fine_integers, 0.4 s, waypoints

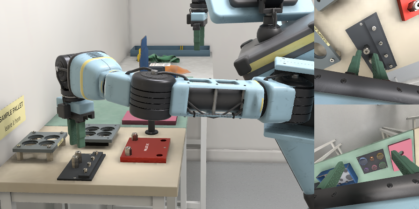R 375 -398 247, 0 0 -100, 0 100 0, 110. L 623 223 66, 0 0 -100, -83 55 0, 25. Base. Camera 127 1398 511, 22 -94 -26, -98 -22 -2
37494,-39818,24687,0,31410,-1,11000,62334,22252,6641,14824,-27689,-9,2540,0,0,0

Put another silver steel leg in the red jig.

37494,-39816,24687,0,31409,0,11000,62395,22293,3308,14856,-27721,51,2540,-4,-6,-1
